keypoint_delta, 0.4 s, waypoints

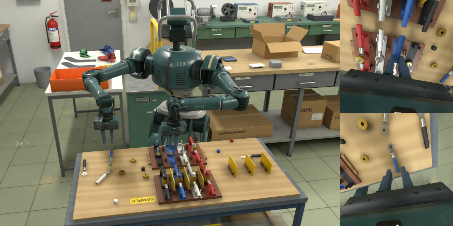R -293 793 1332, 0 100 0, -100 0 -6, 26. L 14 795 1286, -1 100 0, -99 -1 -14, 13. Base. Camera 903, 0 44 90, 100 0 0

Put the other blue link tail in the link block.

R500500500 L498501502505499500493499500 B500500500
